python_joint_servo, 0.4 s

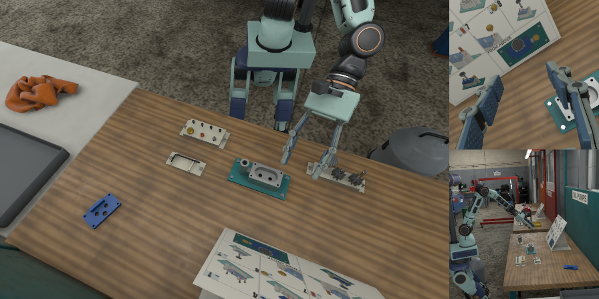R joints 17 23 36 111 96 -39 116, 645 3 215, 66 -32 -68, -56 -81 -16, 65. Torso joints 367. Base. Camera 897 -174 681, -52 -1 -85, -4 100 1
arm.servo_j([0.304, 0.406, 0.623, 1.940, 1.673, -0.689, 2.025])
arm.gripper.move(0.065)
torso.move(0.367)
base.move(0.000, 0.000, 0.000)

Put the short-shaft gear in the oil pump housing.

arm.servo_j([0.084, 0.481, 0.677, 1.911, 1.732, -0.927, 2.113])
arm.gripper.move(0.057)
